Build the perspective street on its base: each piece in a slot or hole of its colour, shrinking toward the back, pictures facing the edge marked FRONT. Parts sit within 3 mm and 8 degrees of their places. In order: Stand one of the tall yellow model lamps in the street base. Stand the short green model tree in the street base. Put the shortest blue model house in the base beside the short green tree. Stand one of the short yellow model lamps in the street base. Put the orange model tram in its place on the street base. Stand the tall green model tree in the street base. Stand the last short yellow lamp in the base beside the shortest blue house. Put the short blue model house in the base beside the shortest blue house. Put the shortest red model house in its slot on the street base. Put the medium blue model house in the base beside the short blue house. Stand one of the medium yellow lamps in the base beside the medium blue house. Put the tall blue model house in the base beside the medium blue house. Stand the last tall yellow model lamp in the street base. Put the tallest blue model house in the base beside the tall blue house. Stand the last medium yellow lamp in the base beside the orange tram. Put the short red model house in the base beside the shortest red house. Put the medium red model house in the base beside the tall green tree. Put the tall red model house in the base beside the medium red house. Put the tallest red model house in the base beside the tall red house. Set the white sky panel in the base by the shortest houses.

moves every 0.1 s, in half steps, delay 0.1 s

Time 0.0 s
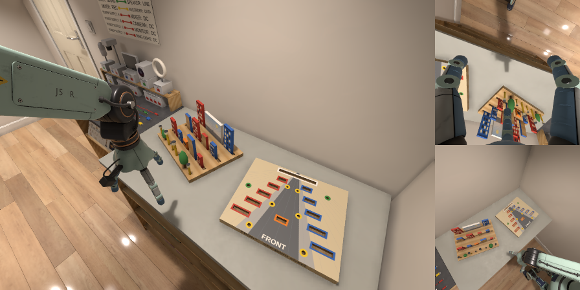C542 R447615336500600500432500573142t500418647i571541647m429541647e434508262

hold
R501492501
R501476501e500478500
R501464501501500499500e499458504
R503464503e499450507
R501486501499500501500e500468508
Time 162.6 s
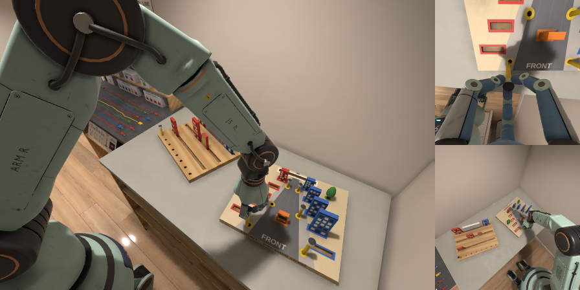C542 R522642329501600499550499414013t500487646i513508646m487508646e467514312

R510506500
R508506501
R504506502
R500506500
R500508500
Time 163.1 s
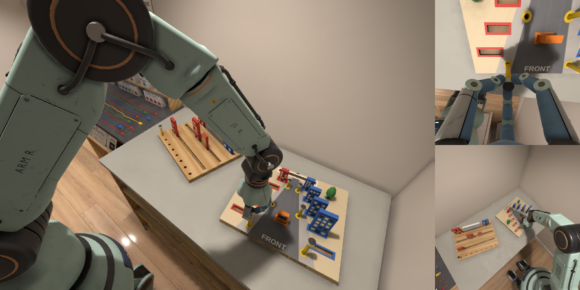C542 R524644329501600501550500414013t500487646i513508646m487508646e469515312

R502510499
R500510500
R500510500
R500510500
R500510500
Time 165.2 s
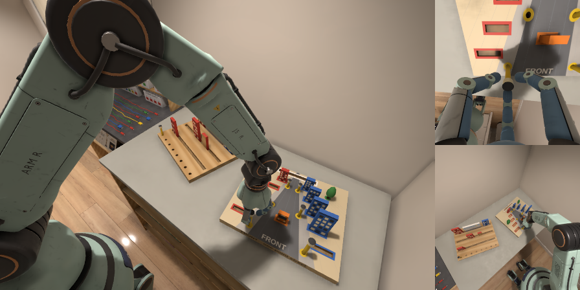C542 R524648329501600501550500414032t500476646i521512646m479513646e471518313

hold
hold
R500492500
R498476501
R499458514500494500500
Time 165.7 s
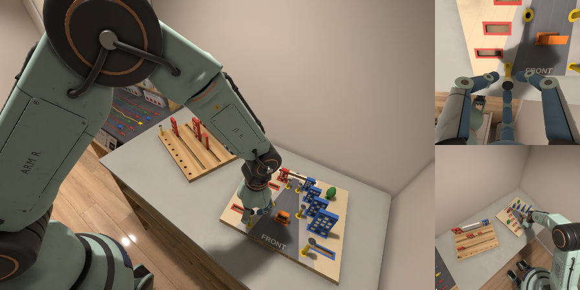C542 R524647329501600501550500414034t500475646i522512646m478512646e471517313

R494442543500480500500
R489436576498464501500
R487444601498450501500
R487460617501442502500
R484472626501440502500
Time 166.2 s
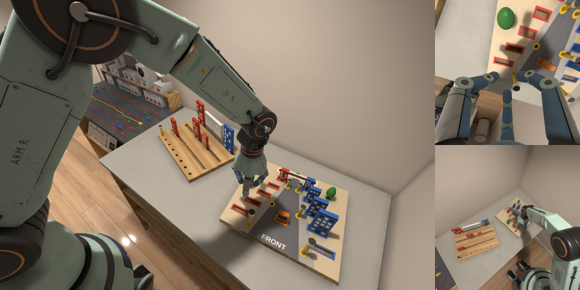C542 R521632347501600500574499433034t500475646i522512646m478512646e463512317

R484478629500438500500
R483484628500438500500
R483488628501438502500
R484490629501436502500
R484494629501436502500
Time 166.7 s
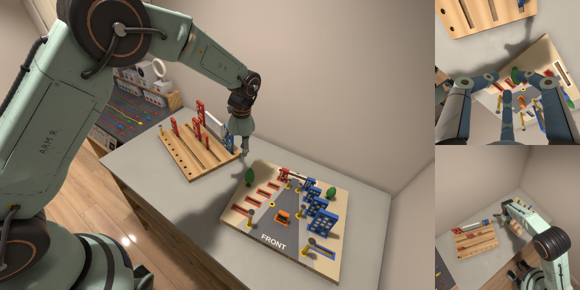C542 R517626383500600500599500486034t500475646i522512646m478512646e460519332

R482496630502436499500
R483498628502440499500
R485502624501442502500
R486510607501448502500
R491518572502464499500
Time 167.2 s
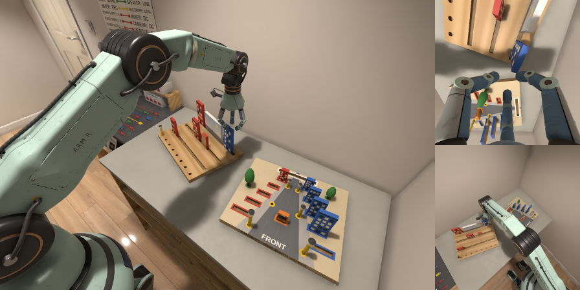C542 R512626418500600499590501544034t500475646i522512646m478512646e461538350

R498518538502482499500
R500512516
hold
hold
R502500499
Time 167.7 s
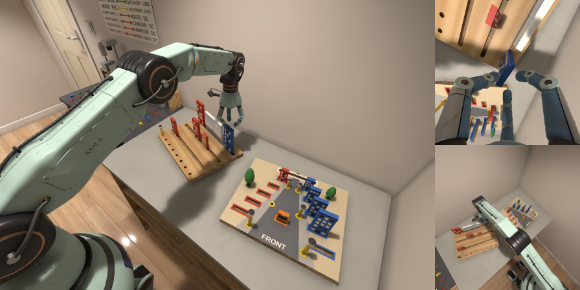C542 R511629425500600499584500554034t500475646i522512646m478512646e461549357

hold
hold
hold
R499516498t500498500i502501500m499501500
R500530497503498500500
R502536499
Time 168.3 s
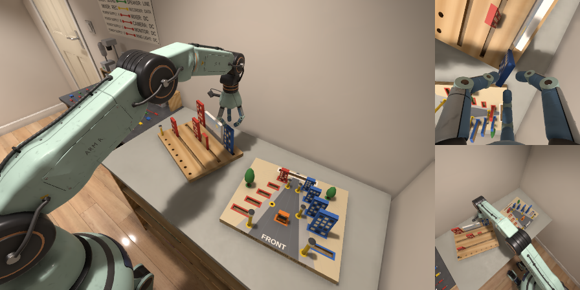C542 R511630425500600500584500554035t500474646i522512646m478512646e461549357

R502532499500500500500
R500526500
R500516500
hold
hold
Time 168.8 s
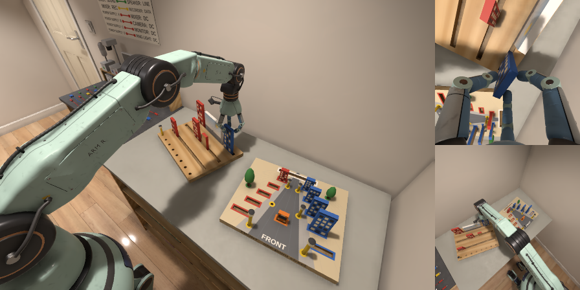C542 R511638425500600500584500555038t500473646i524513646m477513646e462552357

hold
Rt500512500i490495500m509495500
hold
Rt500512500i490494500m510494500
Rt500501499i498499499m501499499
